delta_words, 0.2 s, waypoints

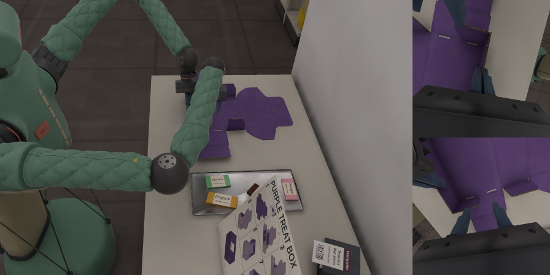R 62 989 1143, -1 100 0, 100 1 1, 50. L -25 1034 1212, 5 91 -41, -99 0 -11, 3. Base. Camera 1103, 3 71 71, 100 -5 0

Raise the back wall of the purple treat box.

R right 68 up 1 away 8 cw 6 open 25 L down 8 tipaway 0 close 3 B500500500
